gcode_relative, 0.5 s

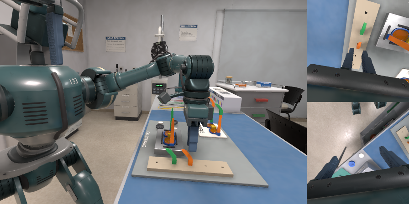R 378 -176 304, 0 0 -100, 0 100 0, 110. L 510 162 81, 0 0 -100, -49 87 0, 22. Base. Camera 662 -257 300, -55 81 -23, 82 57 3

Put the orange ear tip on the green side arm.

T2 G91 G1 X-0.2 Y0.0 Z-38.6
